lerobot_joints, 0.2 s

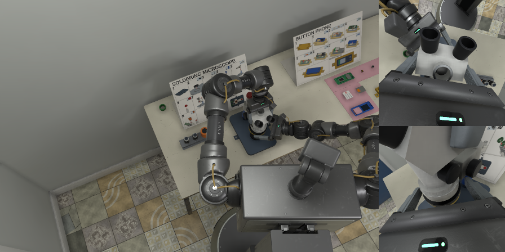R joints 61 27 -113 91 12 1 -120, 512 23 124, 27 89 -38, 96 -29 2, 106. L joints 98 1 -120 75 -60 34 9, 513 29 228, -30 -12 -94, -38 93 0, 98. Torso joints 827. Base. Camera -236 277 1704, 43 6 -90, 1 -100 -6
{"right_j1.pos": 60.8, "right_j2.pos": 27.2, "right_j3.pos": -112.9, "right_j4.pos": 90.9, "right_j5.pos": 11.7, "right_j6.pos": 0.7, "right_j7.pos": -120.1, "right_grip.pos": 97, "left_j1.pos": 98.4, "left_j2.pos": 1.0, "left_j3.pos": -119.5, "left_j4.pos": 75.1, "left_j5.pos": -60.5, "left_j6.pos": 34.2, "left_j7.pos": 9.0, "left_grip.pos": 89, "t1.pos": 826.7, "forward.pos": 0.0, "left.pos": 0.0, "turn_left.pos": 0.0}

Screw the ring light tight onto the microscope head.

{"right_j1.pos": 61.1, "right_j2.pos": 27.1, "right_j3.pos": -113.0, "right_j4.pos": 91.1, "right_j5.pos": 11.3, "right_j6.pos": 0.9, "right_j7.pos": -120.0, "right_grip.pos": 97, "left_j1.pos": 98.6, "left_j2.pos": 1.0, "left_j3.pos": -119.4, "left_j4.pos": 75.2, "left_j5.pos": -60.7, "left_j6.pos": 34.6, "left_j7.pos": 9.1, "left_grip.pos": 77, "t1.pos": 827.0, "forward.pos": 0.0, "left.pos": 0.0, "turn_left.pos": 0.0}
